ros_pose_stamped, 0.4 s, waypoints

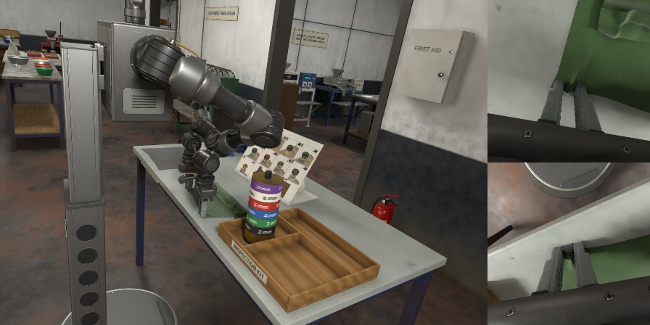R 286 -100 13, 0 0 -100, 12 99 0, 16. L 309 129 13, 1 0 -100, 2 -100 0, 16. Base. Camera -175 -1183 654, 47 82 -34, 88 -45 12
right_pose: {position: {x: 0.2863, y: -0.1004, z: 0.0132}, orientation: {x: -0.062, y: -0.998, z: -0.001, w: 0.002}}
right_gripper: {position: 0.0164}
left_pose: {position: {x: 0.3093, y: 0.1292, z: 0.0131}, orientation: {x: 1.000, y: 0.012, z: 0.004, w: 0.000}}
left_gripper: {position: 0.0164}
base: {forward: 0.0000, left: 0.0000, turn_left: 0.000}

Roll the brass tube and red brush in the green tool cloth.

right_pose: {position: {x: 0.2873, y: -0.0956, z: 0.0111}, orientation: {x: -0.062, y: -0.998, z: -0.001, w: 0.001}}
right_gripper: {position: 0.0106}
left_pose: {position: {x: 0.3095, y: 0.1245, z: 0.0100}, orientation: {x: 1.000, y: 0.012, z: 0.003, w: 0.000}}
left_gripper: {position: 0.0107}
